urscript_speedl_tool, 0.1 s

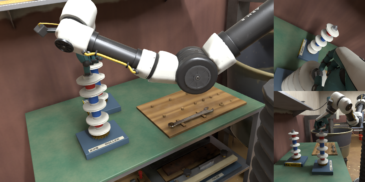R -182 269 674, -1 100 0, -18 0 98, 5, tips 18 33 105, 18 61 108, 7 44 63, -10 42 56, -21 42 51. Base. Camera 544, -5 46 89, 99 10 0

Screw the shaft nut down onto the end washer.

speedl(in_tool([0.004, 0.003, -0.002, 0.00, -0.03, -1.69]), a=5)
rq_move(233)
set_thumb([0.001, -0.021, 0.004])
set_index([-0.001, 0.017, -0.005])
set_middle([0.000, 0.000, 0.000])
set_ring([0.000, 0.000, 0.000])
set_little([-0.002, -0.005, 0.010])
set_base([0.000, 0.000, 0.00])
